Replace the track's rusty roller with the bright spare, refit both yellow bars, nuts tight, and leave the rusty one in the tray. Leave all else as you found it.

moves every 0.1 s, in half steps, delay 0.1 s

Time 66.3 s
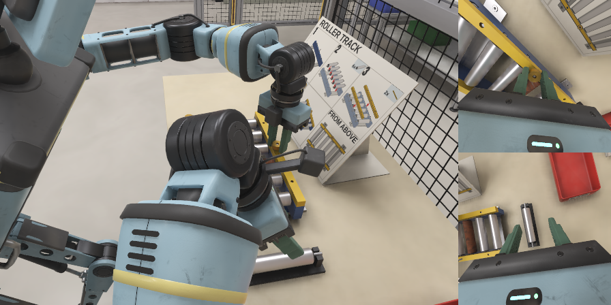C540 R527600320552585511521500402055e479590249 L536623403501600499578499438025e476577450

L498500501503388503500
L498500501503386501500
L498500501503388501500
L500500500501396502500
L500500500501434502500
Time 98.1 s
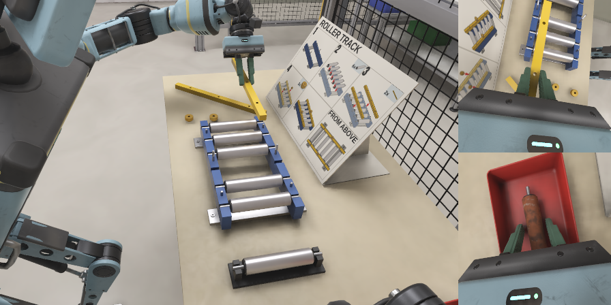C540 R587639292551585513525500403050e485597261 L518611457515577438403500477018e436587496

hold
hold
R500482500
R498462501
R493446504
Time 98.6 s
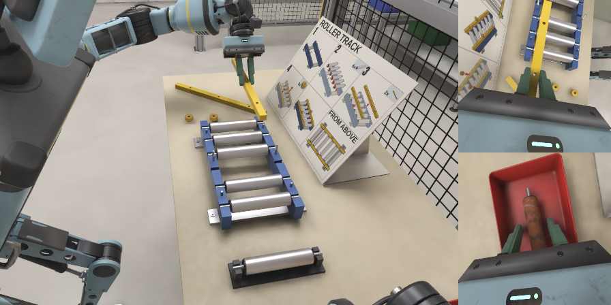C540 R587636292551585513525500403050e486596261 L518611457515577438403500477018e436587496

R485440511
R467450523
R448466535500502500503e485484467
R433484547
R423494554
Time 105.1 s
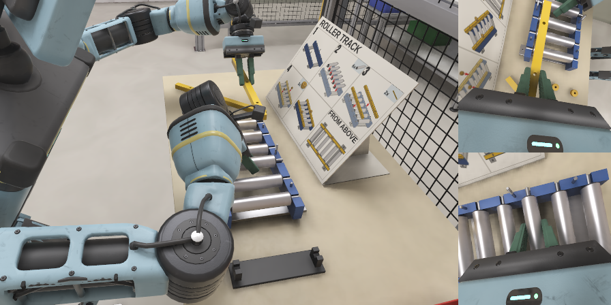C540 R520631390552585512522500402029e493594307 L518611457515576437403500477018e436587496

R500514500
R500506500
hold
hold
R500502500500500500517
hold
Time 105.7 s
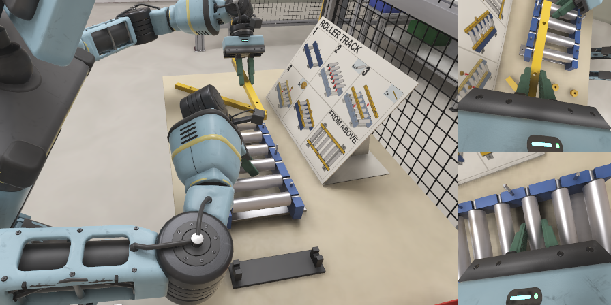C540 R520633390552585511521500402030e493596307 L518611457515576437403500477018e436587496

R500502500
hold
hold
hold
R500484500
R499466498
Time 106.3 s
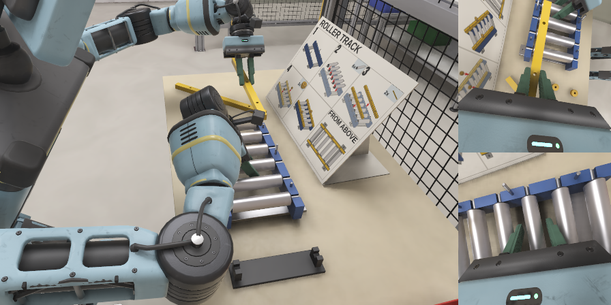C540 R520633390552585511521500402046e492596307 L518611457515576437403500477018e436587496

R500450494
R501446483
R504448461499500498500
R508454439501500496500 L501500497
R511460417501500496500 L506500479
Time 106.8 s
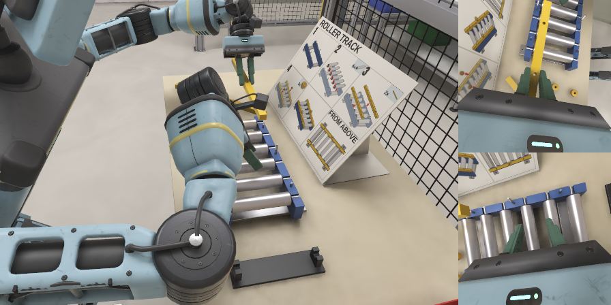C540 R521620384553584512521500402046e493590304 L518611457515576437403500477018e436587496

R511468404501500496500 L513500456
R513470397501500496500 L519502435
R513470395500500494500e485486395 L523502421
R513470395500500494500 L526502412
R513470397501500496500 L527502407
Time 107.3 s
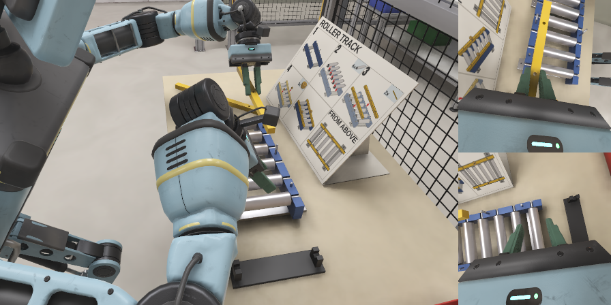C540 R524611358557581513522500402046e492587279 L523612442514576437403500477018e441588493

R513472397503500495500 L527502407
R511472398501500496500 L527502407
R512470400501500496500 L528502409501500497500
R511472404501500496500 L526504412
R510478419501502496500e455494432 L525508414500500500500
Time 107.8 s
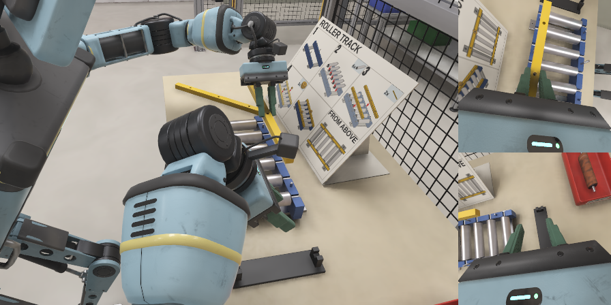C540 R527603330561578514522500402046e483586254 L531612418515577438403501478018e454589483

R506482439501502496500e463490451 L522512424e539500458
R504488467 L516518446e524498471
L510518467e517504480
L504514486
R501502502 L501504496
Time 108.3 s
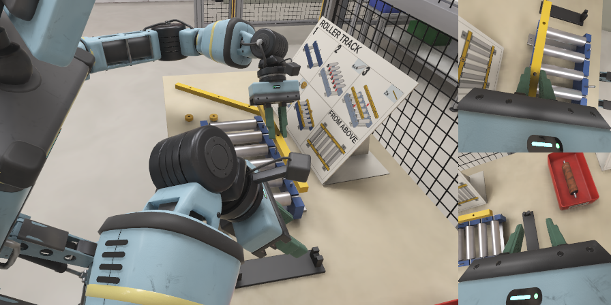C540 R528600320563577514521500402046e475584242 L536617402515577438403500478018e463589474

L500498500
hold
L500500500
L500506500
L500514500
L500518500498500501500
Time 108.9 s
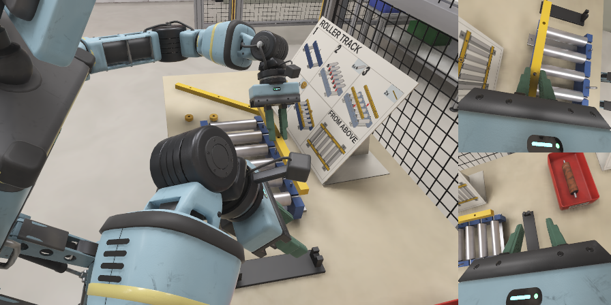C540 R528600320563577514521500402046e475584243 L536618402515577438403501478018e463590473

L500520500
L500520500
L500520500
L500520500
L500518500
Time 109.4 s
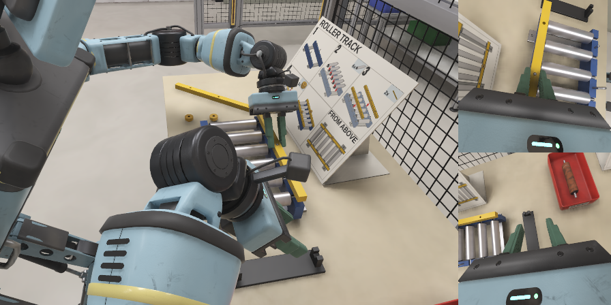C540 R528600320563577514521500402046e475584243 L536623402515576437403500478018e462593474

L500516500
L500512500
L500508500
hold
hold
L500504500500500500522
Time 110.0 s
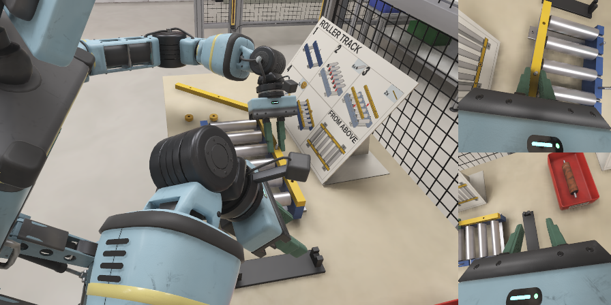C540 R528600320563577514521500402046e475584243 L536626402515576437403501478018e462595474

hold
hold
hold
hold
hold
L500482500
